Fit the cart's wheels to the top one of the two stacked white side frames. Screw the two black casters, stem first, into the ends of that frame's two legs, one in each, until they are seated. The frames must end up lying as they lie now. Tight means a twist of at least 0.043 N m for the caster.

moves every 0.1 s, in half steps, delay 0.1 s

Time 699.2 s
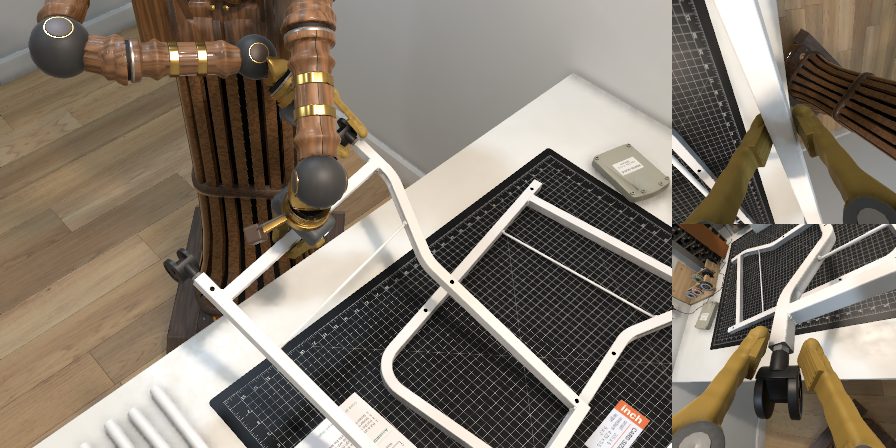C550 R518722483576557467435565461030e404677494 L491731435477593527428465560018e501643491

R501498504
R503496503
hold
R501498504497502501477
hold
R500500506500500500500
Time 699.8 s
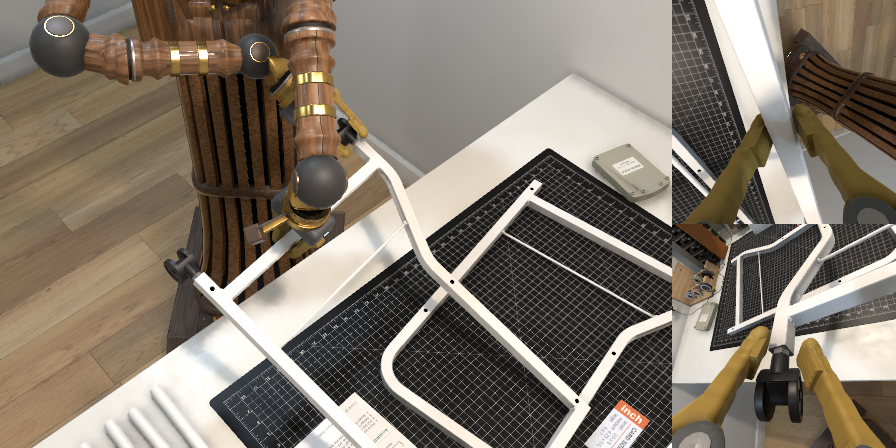C550 R518722482575557466434564461025e404676494 L491731435477593528428465560018e501643491

hold
hold
hold
hold
hold
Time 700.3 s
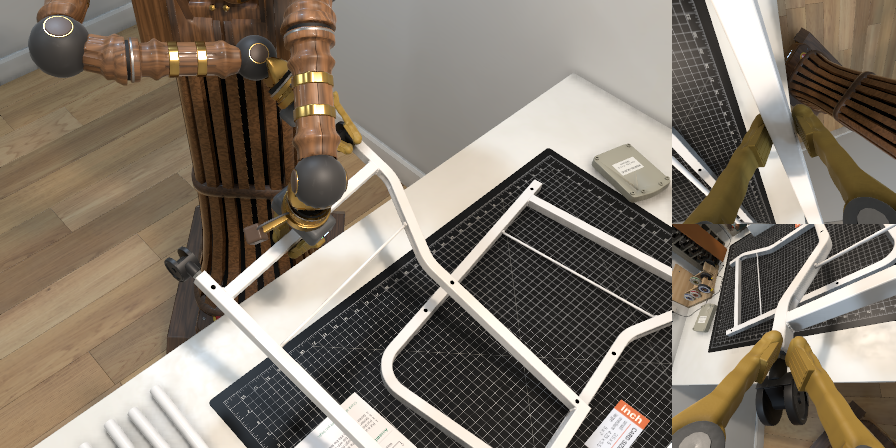C550 R518722481575557466434564461006e404676494 L491731435477593528429465560018e501642492

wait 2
R499494510506502496504 L499496510499498502500
R496490505514506488511
R495494503531514476500
R492504499546522462500
R493510502563532447500
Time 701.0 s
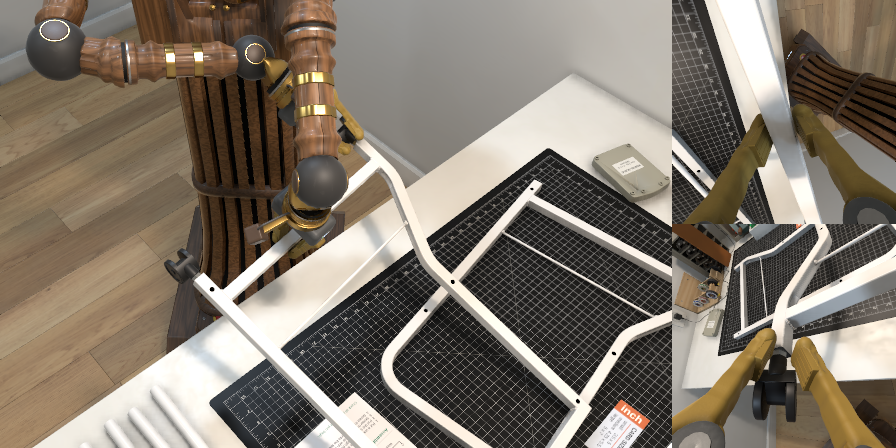C550 R518721481578554468437572469017e402679494 L491731435477593527428465560018e501642491

R494514506567534442500
R498508508532516473500
R501498509484492512500
R504488506449474540500 L501494511
R506488506439468552500 L501494511
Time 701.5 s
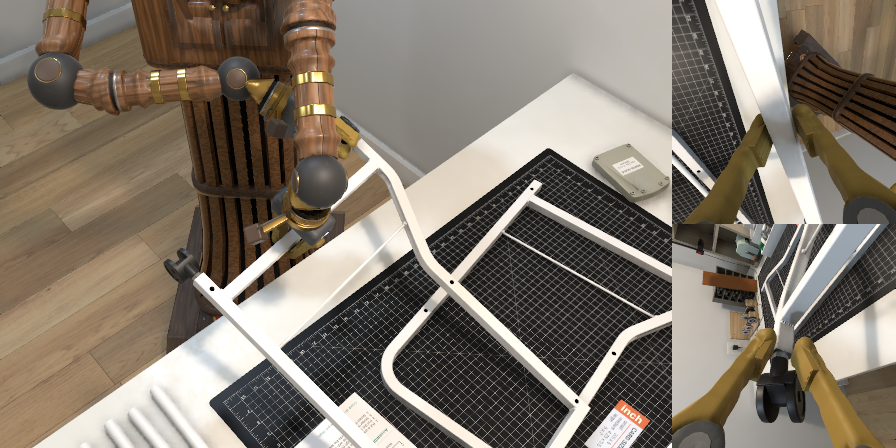C550 R517722481585543470456590502017e395698500 L491731435477593527428465560018e501642491

R508490507438468554500
R506492508442472550500
R504496508459480535500
hold
hold
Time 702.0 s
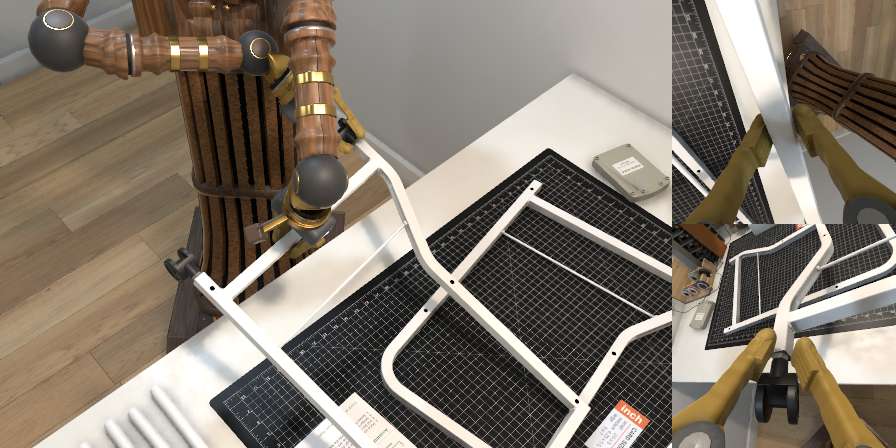C550 R518720481574558465433559455017e406672493 L491731435477593527428465560018e501642492

R498500506499500502500
hold
hold
R501504509
R503506511
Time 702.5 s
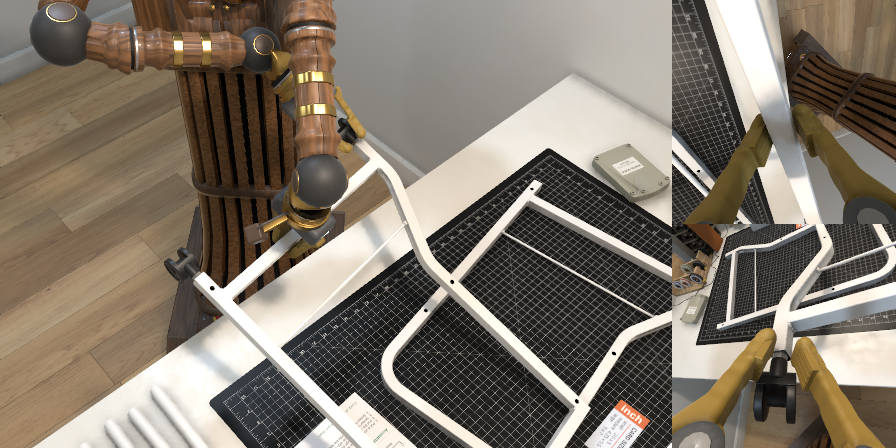C550 R518720481573559465432556453017e406670493 L491731435477593527428465560018e501642492

R502508513
R500506513
hold
R499502508
hold
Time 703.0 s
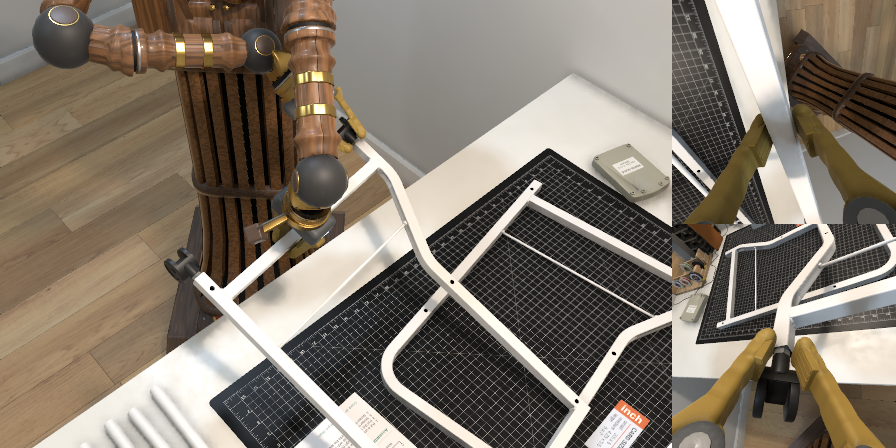C550 R519722483573559465432556453017e407672493 L491731435477593527428465560018e501642492

hold
hold
hold
R499500504
hold
hold
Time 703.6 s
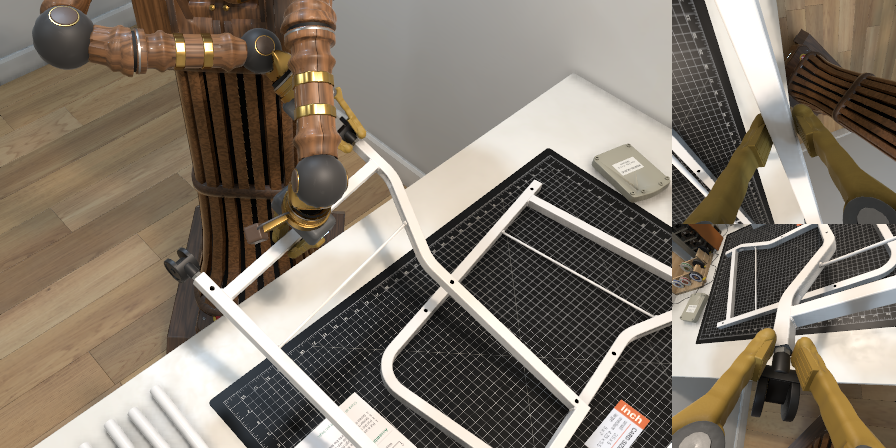C550 R519722483573559465432556453017e407672493 L491731435477593527428465560018e501642492

hold
hold
R501500504
R501500504500500500489
hold
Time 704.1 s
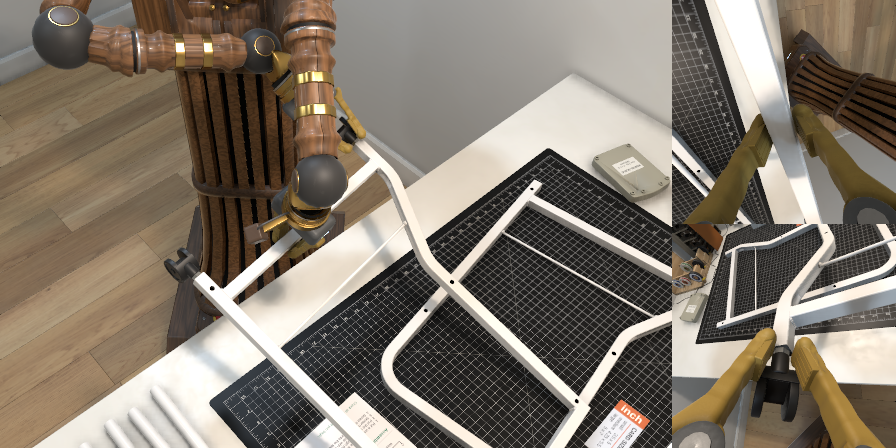C550 R518722482573559465432556453017e407672493 L491731435477593527428465560018e501642492

hold
hold
hold
hold
hold
hold
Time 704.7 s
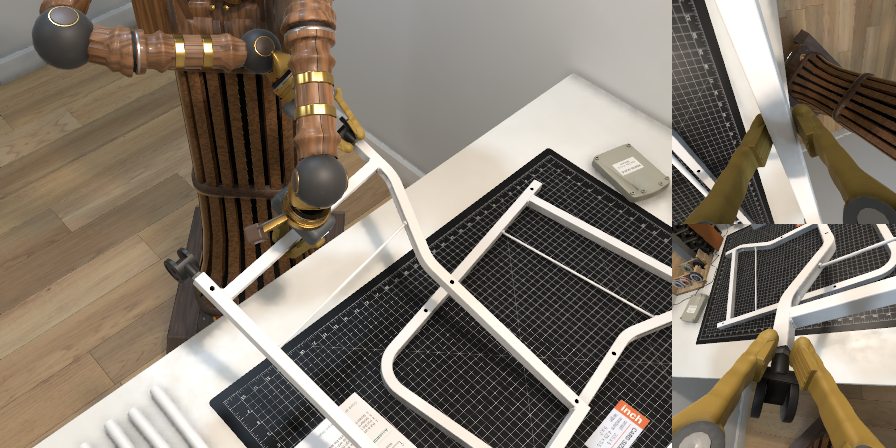C550 R518722482573559465432556453013e407672493 L491731435477593527428465560018e501642492

hold
hold
R500502506511504493500
R499502504519508487500
R499504504517508487500
hold
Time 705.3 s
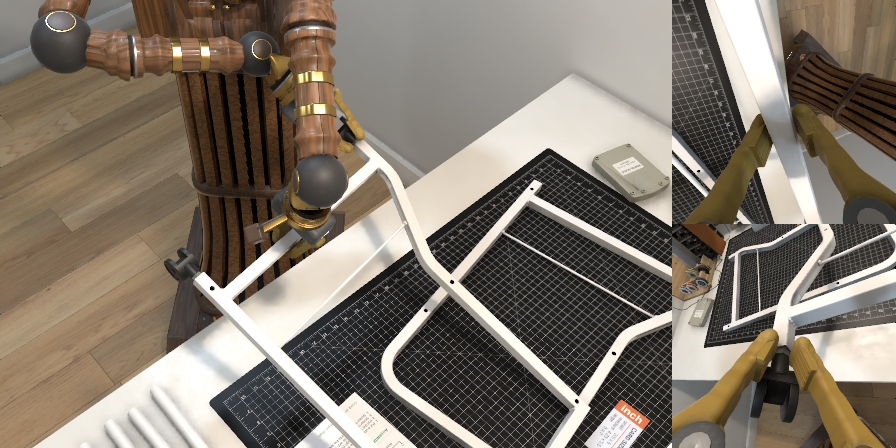C550 R518722482575558467434563459013e405674494 L491731435477593527428465560018e501642492

R500502506
hold
hold
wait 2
R500502506508504494500
R500502506516508488500
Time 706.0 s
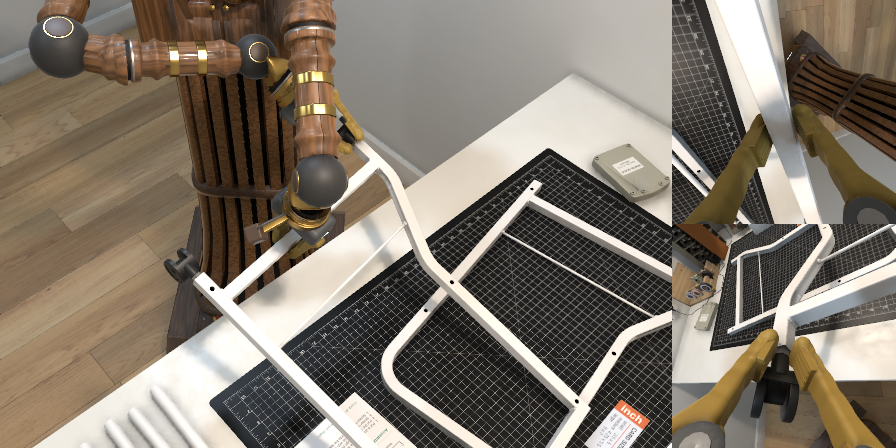C550 R518722482575557467434565461013e404677494 L491731435477593527428465560018e501642492

R500502506514508488500
hold
hold
hold
hold
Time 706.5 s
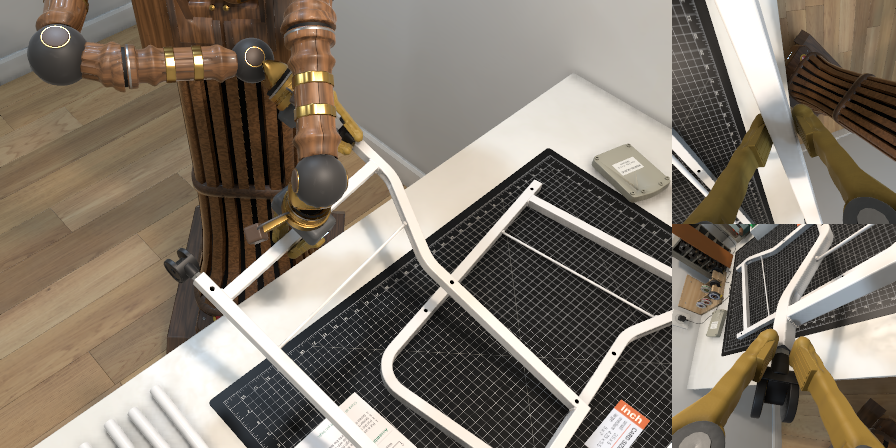C550 R518722482578554468437571469013e402681495 L491731435477593527428465560018e501642492

hold
hold
R500502506508504494500
R500504506516508488500
R500504506514506488500
R500502506508504494500
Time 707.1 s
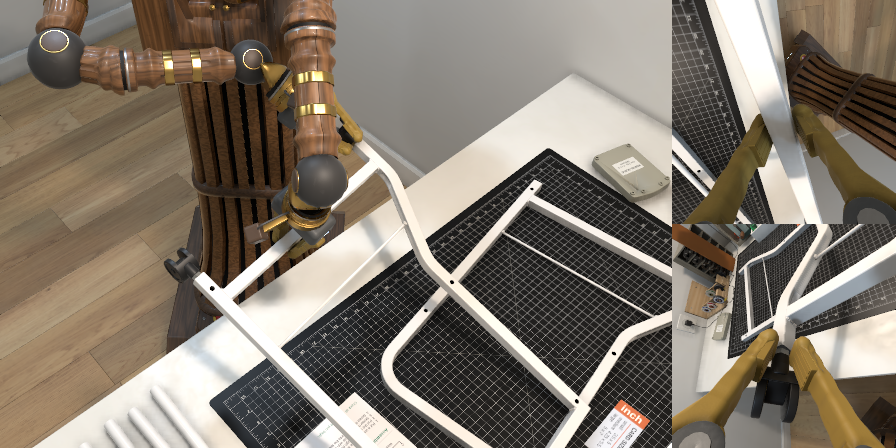C550 R518722482579553469440576475013e401683495 L491731435477594527428465560018e501642492

hold
hold
hold
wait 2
R500502506500500500510
R500502506500500500505
